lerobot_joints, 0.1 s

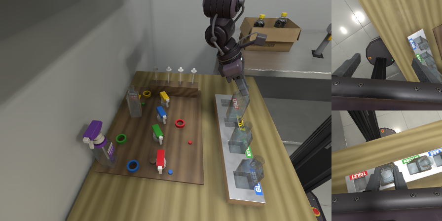R joints 69 105 -93 113 -76 29 162, 221 -391 217, -22 52 -83, 92 39 0, 25. L joints 146 -8 -135 99 -28 48 -159, 439 -51 387, 0 0 -100, 0 -100 0, 110. Torso joints 921. Base. Camera 723 -284 562, -52 -49 -70, -67 74 -2
{"right_j1.pos": 69.5, "right_j2.pos": 104.7, "right_j3.pos": -93.4, "right_j4.pos": 113.0, "right_j5.pos": -76.3, "right_j6.pos": 28.5, "right_j7.pos": 162.1, "right_grip.pos": 23, "left_j1.pos": 146.2, "left_j2.pos": -7.7, "left_j3.pos": -134.6, "left_j4.pos": 98.5, "left_j5.pos": -28.5, "left_j6.pos": 48.1, "left_j7.pos": -159.2, "left_grip.pos": 100, "t1.pos": 920.5, "forward.pos": 0.0, "left.pos": 0.0, "turn_left.pos": 0.0}

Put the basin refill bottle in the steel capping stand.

{"right_j1.pos": 69.9, "right_j2.pos": 104.0, "right_j3.pos": -97.0, "right_j4.pos": 111.0, "right_j5.pos": -74.4, "right_j6.pos": 28.7, "right_j7.pos": 160.7, "right_grip.pos": 16, "left_j1.pos": 145.9, "left_j2.pos": -7.9, "left_j3.pos": -134.8, "left_j4.pos": 98.1, "left_j5.pos": -28.4, "left_j6.pos": 48.2, "left_j7.pos": -159.4, "left_grip.pos": 100, "t1.pos": 920.9, "forward.pos": -0.1, "left.pos": -0.1, "turn_left.pos": 0.0}
